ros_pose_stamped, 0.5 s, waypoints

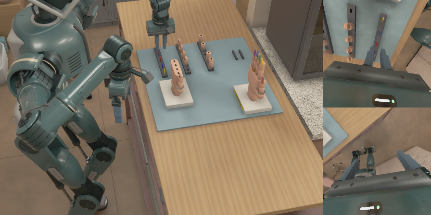R 352 -298 1219, 1 0 -100, 0 -100 0, 110. L 374 301 986, 1 0 -100, -94 -34 -1, 18. Base. Camera 619 -1283 2215, -11 70 -70, 99 15 0
right_pose: {position: {x: 0.3523, y: -0.2981, z: 1.2193}, orientation: {x: 1.000, y: 0.000, z: 0.003, w: 0.001}}
right_gripper: {position: 0.1100}
left_pose: {position: {x: 0.3737, y: 0.3011, z: 0.9865}, orientation: {x: -0.820, y: 0.573, z: -0.003, w: 0.002}}
left_gripper: {position: 0.0184}
base: {forward: 0.0000, left: 0.0000, turn_left: 0.000}

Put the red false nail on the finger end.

right_pose: {position: {x: 0.3525, y: -0.2983, z: 1.2188}, orientation: {x: 1.000, y: 0.000, z: 0.002, w: 0.001}}
left_pose: {position: {x: 0.3709, y: 0.3076, z: 0.9254}, orientation: {x: -0.821, y: 0.571, z: 0.001, w: 0.002}}
left_gripper: {position: 0.0192}
base: {forward: -0.0001, left: 0.0000, turn_left: 0.000}
